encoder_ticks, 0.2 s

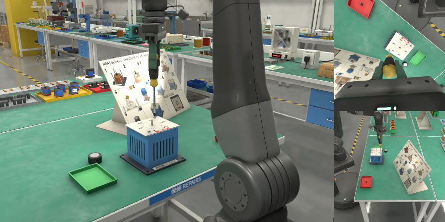R joints 42 22 67 0 90 135, 373 -367 293, 0 0 -100, -5 100 0, 31. Torso joints 347. Base. Camera 86 553 469, 25 -91 -32, -96 -26 1
2524,2302,2813,2050,3077,3584,31,347,0,0,2048

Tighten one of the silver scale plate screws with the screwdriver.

2523,2300,2819,2047,3069,3847,21,347,0,0,2048
